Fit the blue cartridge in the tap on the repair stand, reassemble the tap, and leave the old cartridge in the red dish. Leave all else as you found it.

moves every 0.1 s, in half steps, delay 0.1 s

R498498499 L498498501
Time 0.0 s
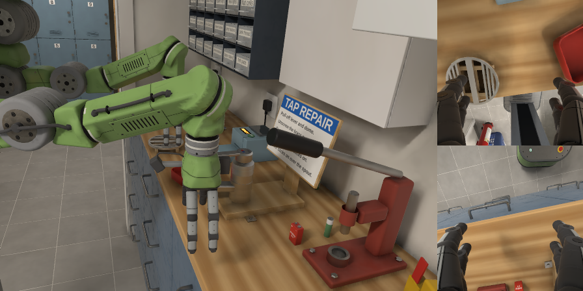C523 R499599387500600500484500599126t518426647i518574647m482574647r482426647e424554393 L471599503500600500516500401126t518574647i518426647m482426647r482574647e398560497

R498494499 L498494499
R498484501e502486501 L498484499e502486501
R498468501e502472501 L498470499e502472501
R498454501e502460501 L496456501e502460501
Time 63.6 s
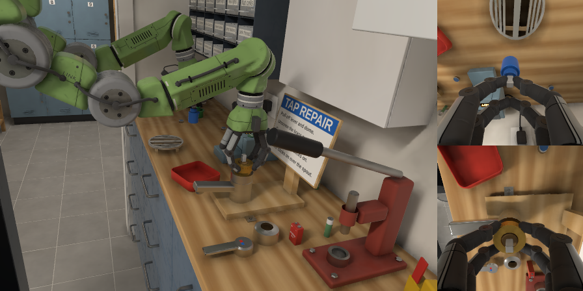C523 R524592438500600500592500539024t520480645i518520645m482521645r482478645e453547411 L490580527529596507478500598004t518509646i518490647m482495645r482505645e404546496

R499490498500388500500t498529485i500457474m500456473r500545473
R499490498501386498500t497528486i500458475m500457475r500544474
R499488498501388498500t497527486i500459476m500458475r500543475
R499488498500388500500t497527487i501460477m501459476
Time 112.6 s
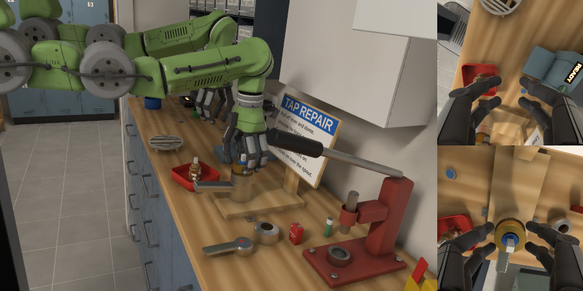C523 R524591437500600500554500416047t519469647i518532647m482531646r482469647e451534410 L505580490500600500574500567027t518521647i518479647m482478647r482522647e428530490

R496498499t500510498i500484496m500485497r500515497
Rt500501500i500499500m500500501r500501500
Rt499510497i500487496m500487496r500514496
Rt499526489i500465484m500466484r500536483
Rt500539478i500449466m500449466r500551465
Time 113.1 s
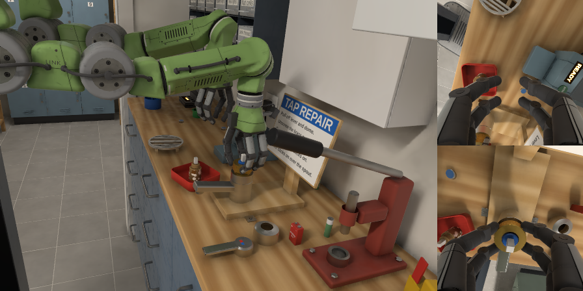C523 R524591437500600500553500415030t519477646i518523646m482523646r482477646e451534410 L505580490500600500574500567027t518521647i518479647m482478647r482522647e428530490

Rt500538477i500449465m500450465r500551464
R498496499500524500500t499534481i500452469m500453470r500547469
R498496499502566501500t497530484i500456473m500456474r500544473
R498496499502600499500t497528486i500458476m500459477r500542476
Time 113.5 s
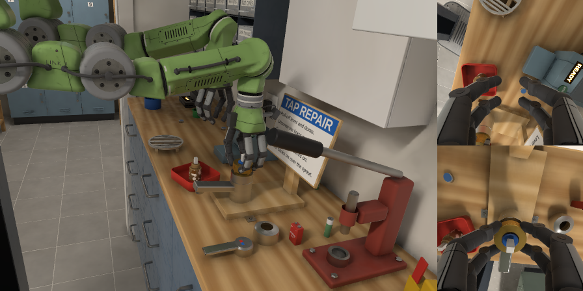C523 R524592437500600500535500406025t521481645i518522645m482521645r482479645e451535410 L505580490500600500574500567027t518521647i518479647m482478647r482522647e428530490

R498496499501612498500t498526487i500460478m500461479r500540478
R498496499500612500500i500461479m500462480r500539479
R498496499500612500500t498525488i500462480r500538479
R498496499500612500500m500463480r500538480
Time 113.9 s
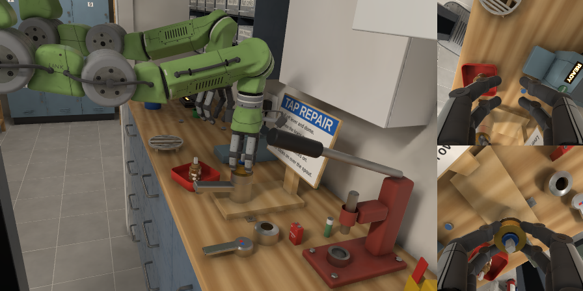C523 R524592437500600500457500410025t520481645i518522645m482522645r482479646e452538410 L505580490500600500574500567027t518521647i518479647m482478647r482522647e428530490

R498496499501614498500t498524489m500463481
R498496499501614498500
R498496499500614500500i501463481r501537481
R498496499500612500500i501463481m501464482r501537481
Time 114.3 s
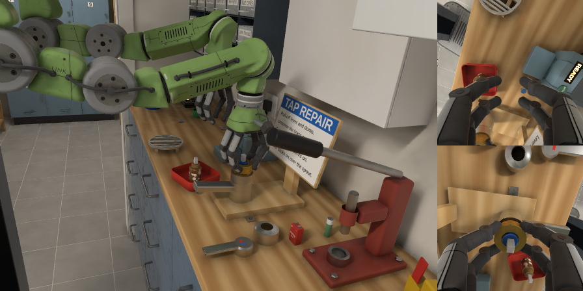C523 R524592437500600500405500470026t520480645i518522645m482521645r482479646e452541411 L505580490500600500574500567027t518521647i518479647m482478647r482522647e428530490

R498496499500612500500
R498496499500612500500t498523489i501464481m501465482r501536481
R498496499500612500500i501464482m501465482r501536482
R498496499500612500500i501464482m501465483r501536482
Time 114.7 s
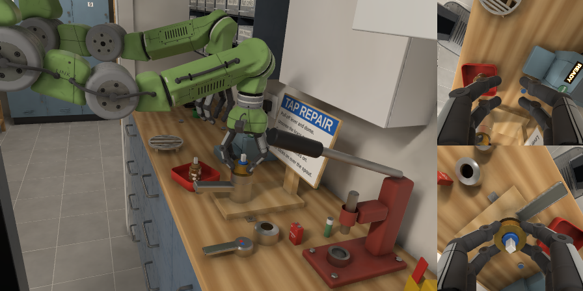C523 R524592437500600500408500539026t520480645i518522645m482522645r482479646e452543411 L505580490500600500574500567027t518521647i518479647m482478647r482522647e428530490

R498496499500612500500i501464481m501464482r501536481
R496496499500614500500
R498496499500612500500
R498496499500612500500t497524489i501464481m501464481r501536481
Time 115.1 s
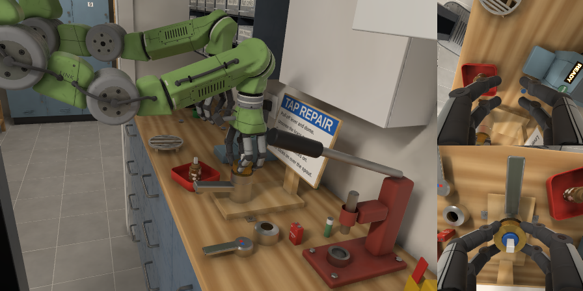C523 R524592437500600501475499597026t520480645i518522645m482521645r482479646e453547411 L505580490500600500574500567027t518521647i518479647m482478647r482522647e428530490

R496496499500612500500i501463481m501464481r501536481
R498496499500614500500i501463481m501464481r501536481
R498496499500614500500t498524489i501463481m501464481r501536481
R498496499500612500500i501464481m501464482r501536481
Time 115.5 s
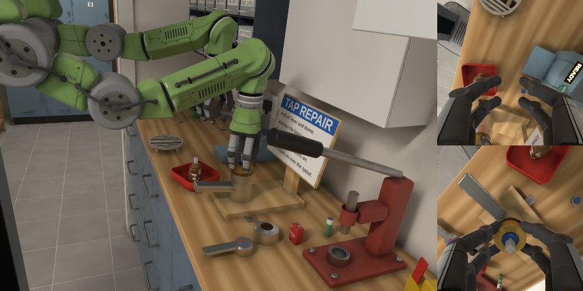C523 R524592437500600500544500590026t520480645i518522645m482522645r482479646e453548411 L505580490500600500574500567027t518521647i518479647m482478647r482522647e428530490

R498496499500612500500i501464481m501464482r501536481
R498496499500612500500i502464481m502464482r502536481
R498498499500612500500i502464482m502465482r502536482
R498496499500588500500i502464482m502465482r502536482
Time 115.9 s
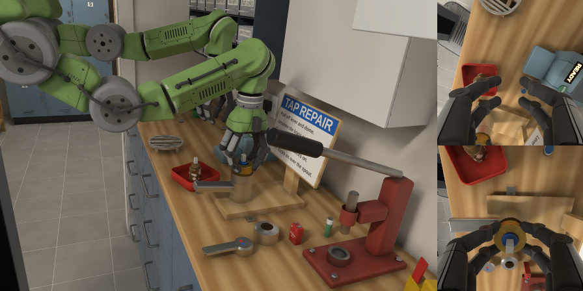C523 R524592437500600500595500530026t520480645i518522645m482522645r482479646e454550411 L505580490500600500574500567027t518521647i518479647m482478647r482522647e428530490

R498496499500546500500t498523489i502464482m502465482r502536482
Ri502465482m502465482r502535482
Ri502465482m502465482r502535482
Rt498524489i502464482m502465482r502536482
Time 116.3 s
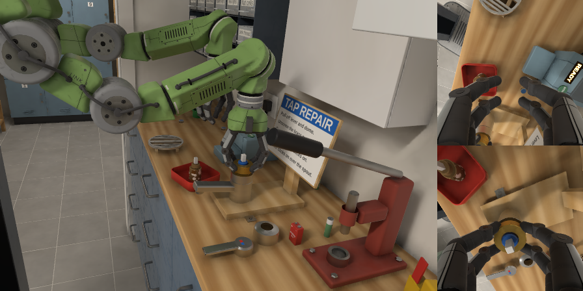C523 R524592437500600500600500500027t520479646i518522646m482522646r482478646e454551411 L505580490500600500574500567027t518521647i518479647m482478647r482522647e428530490

Rt499512496i501481493m501481493r501520493
Rt500499500i500499500m500499500r500501500
Ri500501500m500501500r500499500
R496498499t500499500i500501500m500501500r500499500
Rt500499500i500501500m500501500r500499500
Rt500498500i500502500m500502500r500499500
Rt499493500i500507500m500507500r500493500
Rt498491500i500508500m500509500r500492500
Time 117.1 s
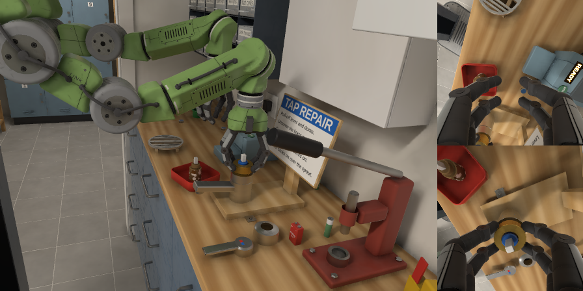C523 R524592437500600500600500500034t520475646i518526646m482525646r482474647e454551411 L505580490500600500574500567027t518521647i518479647m482478647r482522647e428530490

Rt498494500i500506500m500506500r500494500
Ri500502500m500502500r500498500
R498498499500476500500
R498498499500434500500
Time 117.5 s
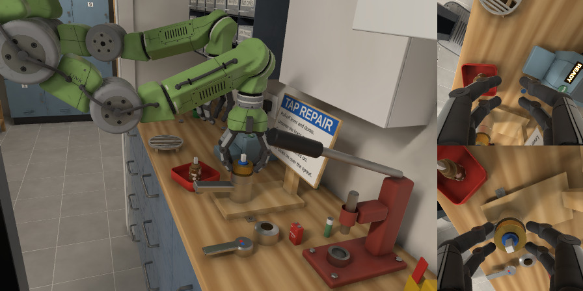C523 R524592437500600500600500502048t518468646i518532646m482532646r482468647e454551411 L505580490500600500574500567027t518521647i518479647m482478647r482522647e428530490

R498500499500402500500
R496500499500388500500
R496498499501386498500
R498498499501388498500
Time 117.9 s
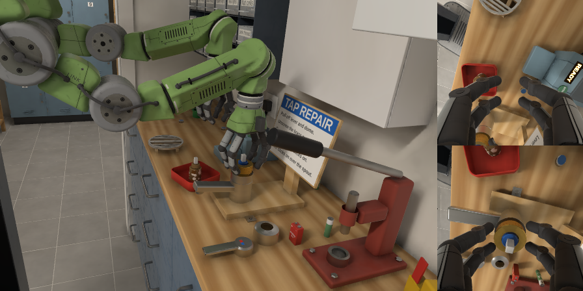C523 R524592437500600500575500566048t518468646i518532646m482532646r482468647e454550411 L505580490500600500574500567027t518521647i518479647m482478647r482522647e428530490

R498498499500388500500
R498498499500388500500e500480500
R498498499500388500500
R496498499498388499500
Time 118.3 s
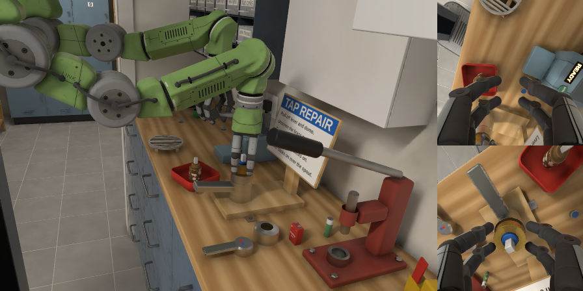C523 R524592437500600501494499600048t518468646i518532646m482532646r482468647e453547411 L505580490500600500574500567027t518521647i518479647m482478647r482522647e428530490

R496498499500386500500
R498498499500388500500
R498498499501388498500
R498498499501388498500
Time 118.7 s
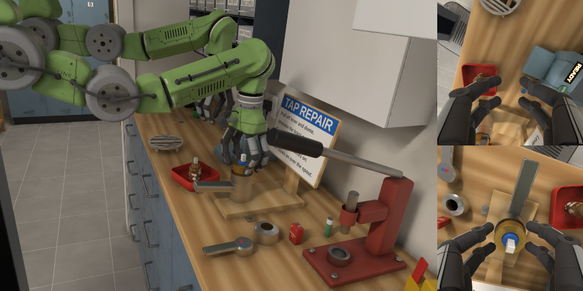C523 R524592437500600500430500572048t518468646i518532646m482532646r482468647e453545411 L505580490500600500574500567027t518521647i518479647m482478647r482522647e428530490

R498498499500388500500
R498498499500388500500
R496498499500388500500
R496498499501388498500
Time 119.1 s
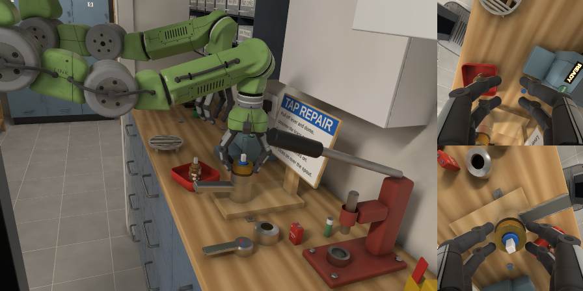C523 R524592437500600500400500499048t518468646i518532646m482532646r482468647e452542411 L505580490500600500574500567027t518521647i518479647m482478647r482522647e428530490

R498498499501388498500
R498500499500386500500
R498498499500388500500
R498498499501388498500
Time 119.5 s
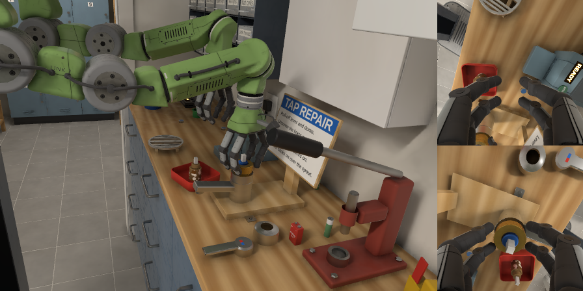C523 R524592437500600500432500427048t518468646i518532646m482532646r482468647e452540410 L505580490500600500574500567027t518521647i518479647m482478647r482522647e428530490

R498498499501388498500
R496498499500388500500
R496498499500388500500
R498498499500386500500
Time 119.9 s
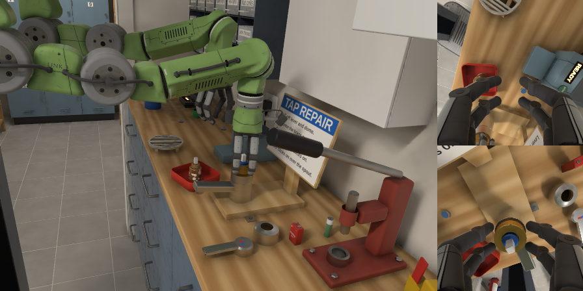C523 R524592437500600500516500401048t518468646i518532646m482532646r482468647e451536410 L505580490500600500574500567027t518521647i518479647m482478647r482522647e428530490

R498498499500412500500
R498498499501454498500
hold
hold
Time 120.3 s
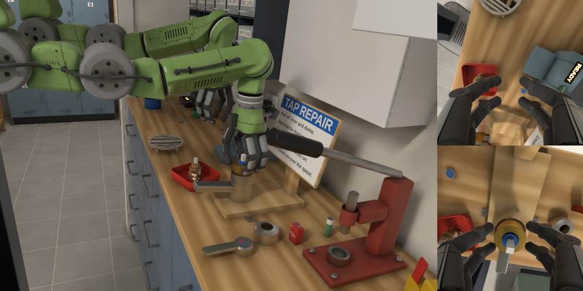C523 R524592437500600500554500416048t518468646i518532646m482532646r482468647e451534410 L505580490500600500574500567027t518521647i518479647m482478647r482522647e428530490

Rt500502500i500498500m500498500r500503500
Rt500507500i500492500m500492500r500508500
Rt500502500i500499500m500499500r500502500
Rt500511497i500484496m500484496r500517495
Rt500501500i500498500m500499500r500502500
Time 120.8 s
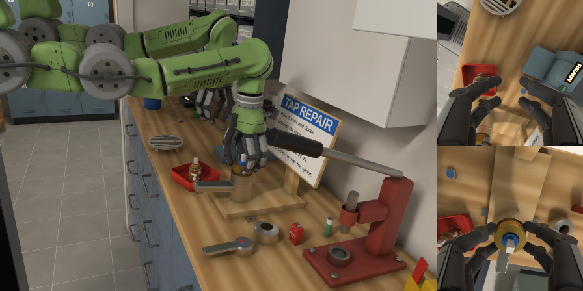C523 R524592437500600500554500416039t518472646i518528646m482528646r482473646e451534410 L505580490500600500574500567027t518521647i518479647m482478647r482522647e428530490

Ri500497501m500502501r500498501
Rt500512497i500481495m500481495r500520494
Rt500529487i500460479m500459479r500542478
R498498499500508500500t500532484i500457474m500456474r500545473
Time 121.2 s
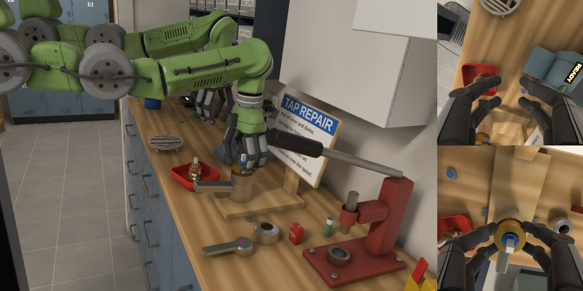C523 R524592437500600500554500416032t518476646i518523646m482524646r482476646e451534410 L505580490500600500574500567027t518521647i518479647m482478647r482522647e428530490

R498498499500546500500t500526488i500462479m500462480r500540478
R498496499500586500500i500463480r500539479
R498496501500608500500t499527488i500461478m500461479r500541477
R498496501500612500500t499530485i500456473m500456473r500546471
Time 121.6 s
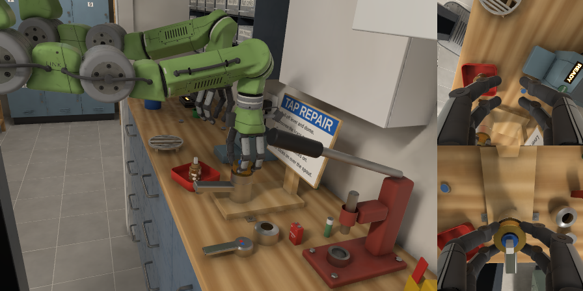C523 R524592437500600500525500403027t520479645i518521645m482521645r482478645e451536410 L505580490500600500574500567027t518521647i518479647m482478647r482522647e428530490

R498496501500614500500t499533482i500452468m500452468r500549466
R498496499500614500500t499534480i500450465m500451465r500551463
R498496499501614498500t498534480
R498496499501614498500m500451466
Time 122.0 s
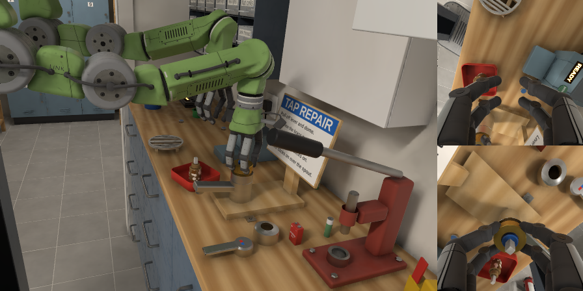C523 R524592437500600500439500421025t520480644i518521645m482521645r482479645e452540410 L505580490500600500574500567027t518521647i518479647m482478647r482522647e428530490

R498496499500612500500
R498496499500614500500
R498496499498614499500
R498496499498614499500
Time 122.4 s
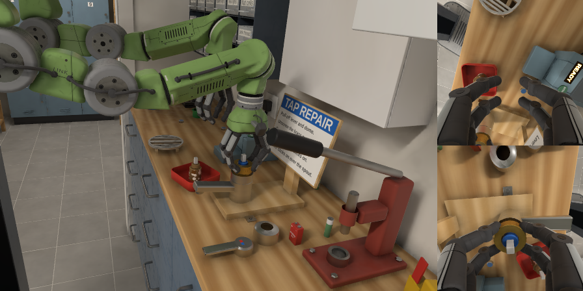C523 R524592437500600500400500491025t520480644i518521645m482521645r482479645e452543411 L505580490500600500574500567027t518521647i518479647m482478647r482522647e428530490

R498496499500614500500
R498496499501612498500
R498496499498612499500
R498496499498614499500
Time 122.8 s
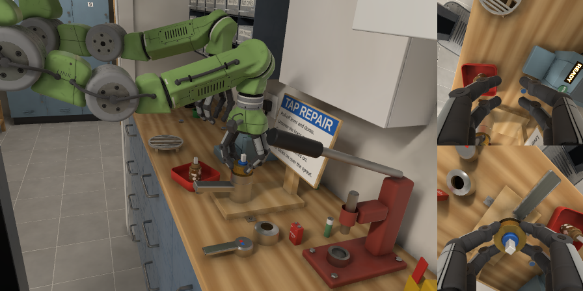C523 R524592437500600501425500566025t520480644i518521645m482521645r482479645e453546411 L505580490500600500574500567027t518521647i518479647m482478647r482522647e428530490

R498496499500614500500
R498496499500608500500
R498496499500582500500
R498496499500554500500t498533481i501451465m501451465r501551463
